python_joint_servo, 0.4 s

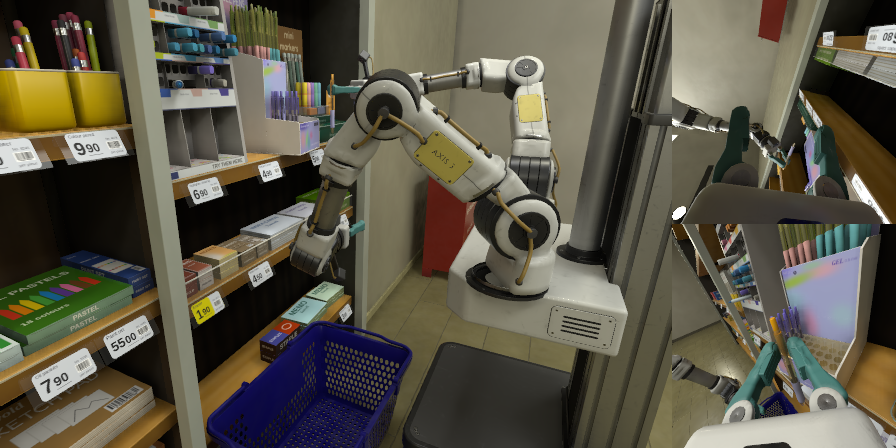R joints 86 36 94 104 65 39 75, 531 -113 936, 60 80 -1, 80 -60 0, 8. L joints 26 43 17 119 -99 -82 21, 426 51 642, 14 -99 1, 99 14 1, 72. Torso joints 292. Camera 36 856 942, 43 -85 -32, -89 -45 0
right.servo_j([1.495, 0.626, 1.633, 1.818, 1.129, 0.672, 1.315])
right.gripper.move(0.008)
left.servo_j([0.461, 0.742, 0.289, 2.072, -1.735, -1.432, 0.364])
left.gripper.move(0.072)
torso.move(0.292)

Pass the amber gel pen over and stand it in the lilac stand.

right.servo_j([1.267, 0.564, 1.452, 1.547, 1.068, 0.645, 1.499])
right.gripper.move(0.000)
